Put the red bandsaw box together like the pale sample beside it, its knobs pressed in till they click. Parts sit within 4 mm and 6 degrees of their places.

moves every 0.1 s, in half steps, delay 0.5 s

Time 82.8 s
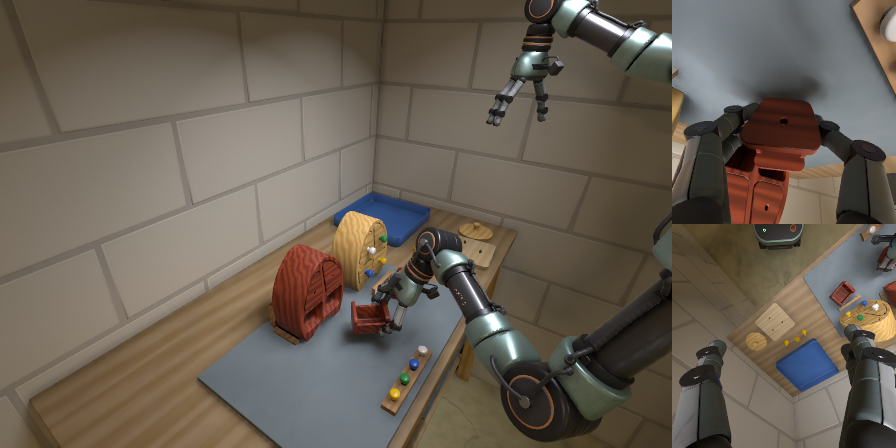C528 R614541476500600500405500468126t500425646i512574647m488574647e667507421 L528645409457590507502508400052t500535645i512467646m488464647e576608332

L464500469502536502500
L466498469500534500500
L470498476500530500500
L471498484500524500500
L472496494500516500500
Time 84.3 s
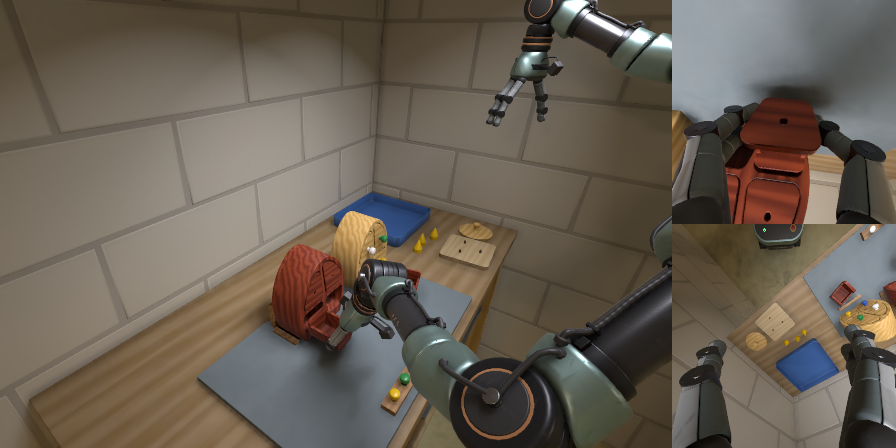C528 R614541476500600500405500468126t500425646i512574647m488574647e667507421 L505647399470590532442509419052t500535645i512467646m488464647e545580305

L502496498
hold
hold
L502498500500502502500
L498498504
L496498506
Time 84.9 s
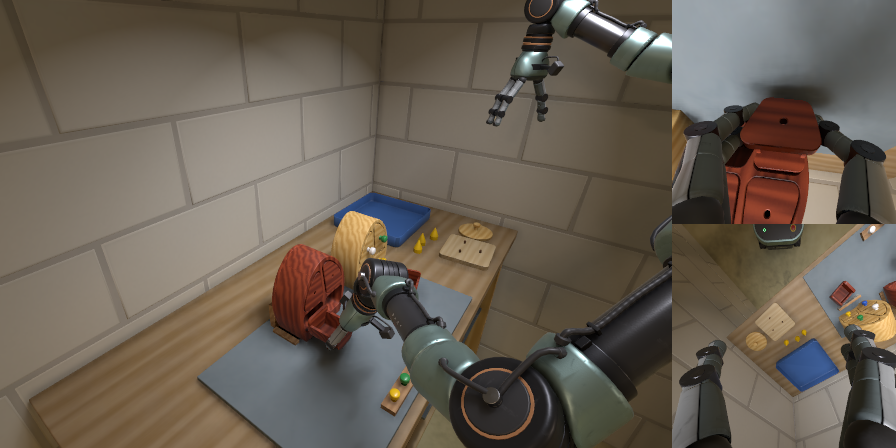C528 R614541476500600500405500468126t500425646i512574647m488574647e667507421 L505646399469590532442509419052t500535645i512467646m488464647e545580305

L496498506498500502500
L496498506
L494498506
L494496506
L496496504
L498496502
hold
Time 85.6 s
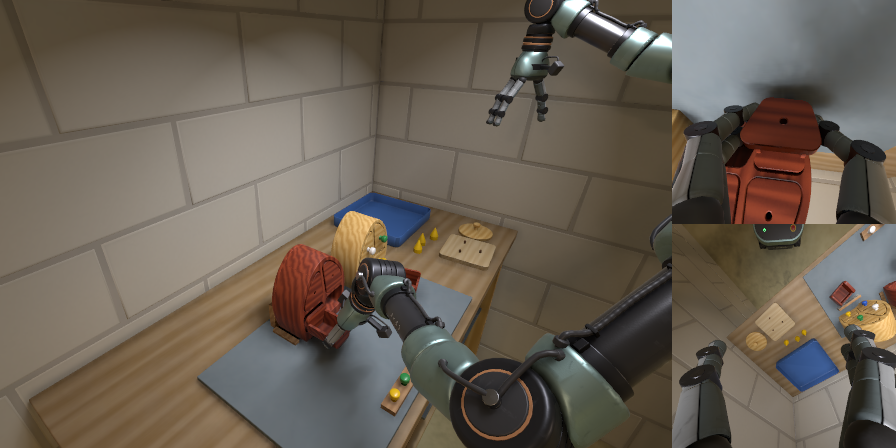C528 R614541476500600500405500468126t500425646i512574647m488574647e667507421 L503647400469590531441508420052t500535645i512467646m488464647e546582306

hold
L487496509
L472498520
L470498522
L477498518t500479495i500516497m500517497
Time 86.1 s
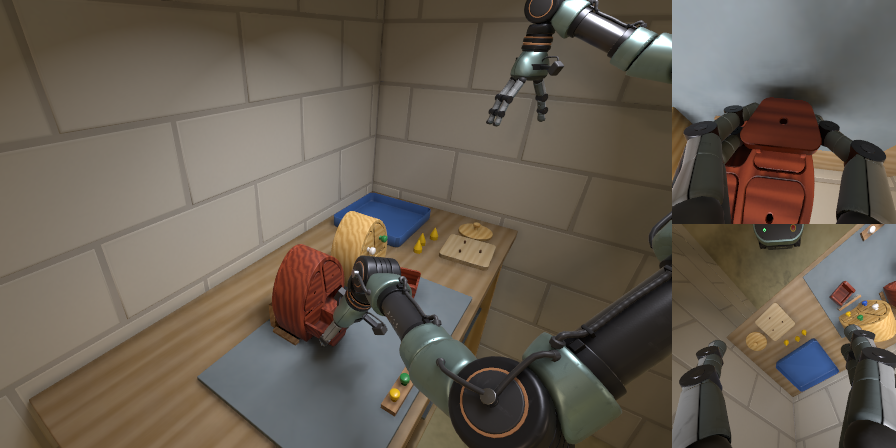C528 R614541476500600500405500468126t500425646i512574647m488574647e667507421 L501647402469590531441507420052t500535645i512467646m488464647e546584309

L489496509t500493499i500506499m500506499
L498496502t500501500i500499500m500499500
L502496498t500502500i500498500m500498500
Lt500503500i500497500m500497500
Lt500503500i500496500m500496500
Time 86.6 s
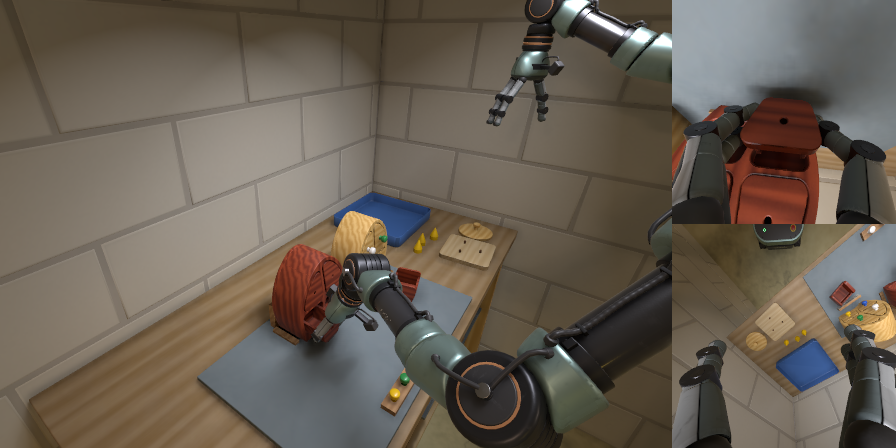C528 R614541476500600500405500468126t500425646i512574647m488574647e667507421 L496647405469590531441507420052t500535645i512467646m488464647e547587315

Lt500507500i500492500m500494500
Lt500505500m500496500
Lt500503500i500495500m500498500
hold
L504496496
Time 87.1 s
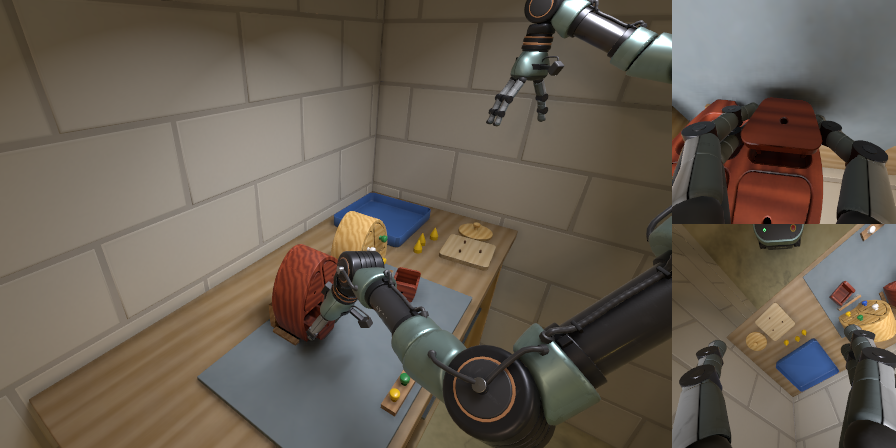C528 R614541476500600500405500468126t500425646i512574647m488574647e667507421 L495647407469590531441507420058t500538645i512465647m488462647e547587317

L519496485
L536498473
L541498465
L533496466502500504500
L515494467501500510500
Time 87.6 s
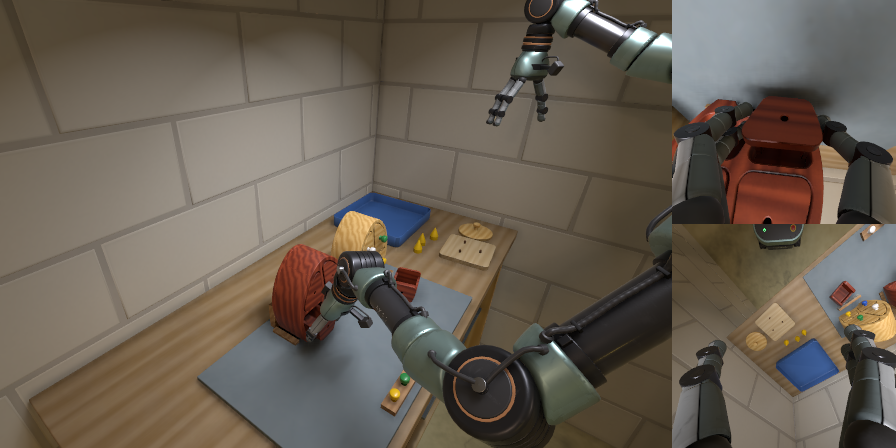C528 R614541476500600500405500468126t500425646i512574647m488574647e667507421 L495647407469590531441507420069t500544645i512458647m488457647e547587317

L497494468499500514500
L486496473499500514500
L483496481499500512500
L476494500501500508500
L467494517
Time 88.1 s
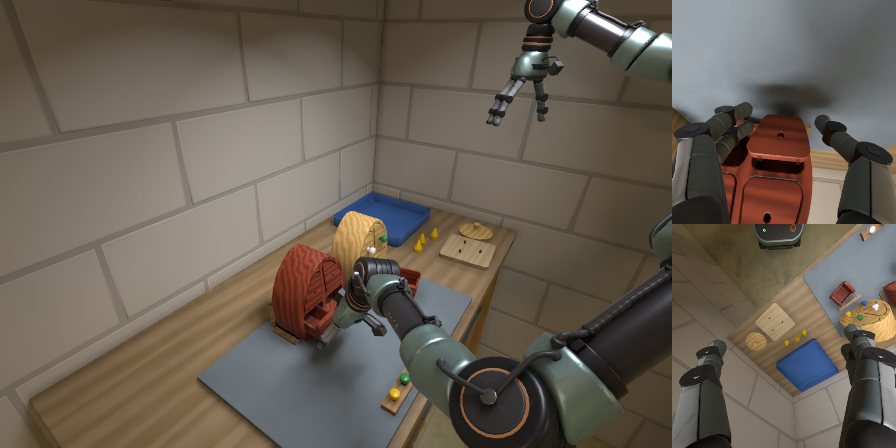C528 R614541476500600500405500468126t500425646i512574647m488574647e667507421 L502647401467589532441507420069t500544645i512458647m488457647e546583307

L466498525
L472498522
L479496516
L485496511
L494498504
